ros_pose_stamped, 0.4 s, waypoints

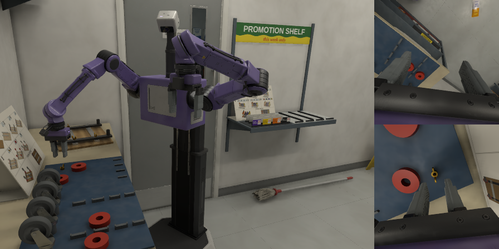R 568 -224 83, -1 -1 -100, 65 -76 0, 32. L 437 393 357, 0 0 -100, 0 100 0, 94. Base. Camera 1098 906 550, -77 -58 -27, -61 79 2
right_pose: {position: {x: 0.5679, y: -0.2235, z: 0.0835}, orientation: {x: 0.938, y: 0.348, z: -0.006, w: 0.002}}
right_gripper: {position: 0.0322}
left_pose: {position: {x: 0.4368, y: 0.3930, z: 0.3567}, orientation: {x: 0.000, y: 1.000, z: 0.000, w: 0.000}}
left_gripper: {position: 0.0940}
base: {forward: 0.0000, left: 0.0000, turn_left: 0.000}

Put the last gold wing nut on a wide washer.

right_pose: {position: {x: 0.5696, y: -0.2171, z: 0.0213}, orientation: {x: 0.938, y: 0.348, z: 0.000, w: 0.000}}
left_pose: {position: {x: 0.4364, y: 0.3921, z: 0.3570}, orientation: {x: 0.000, y: 1.000, z: 0.000, w: 0.001}}
